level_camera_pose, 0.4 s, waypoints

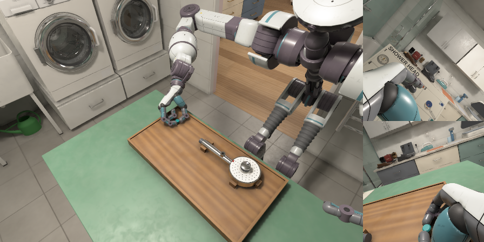R -45 667 633, 34 64 -69, -89 -3 -46, 3, tips 25 39 133, 27 72 135, 9 54 84. L 252 425 103, -94 19 27, 28 7 96, 119, tips 21 13 152, 30 -130 154, 6 -130 154. Camera 701, -3 71 70, 100 5 0
R489667408534564431411497454003t500500500i500500500m500500500 L563606276406519527528507596119t500500500i500500500m500500500

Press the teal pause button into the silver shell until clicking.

R490660407534564431412497453000t501505498i501495498m500500495
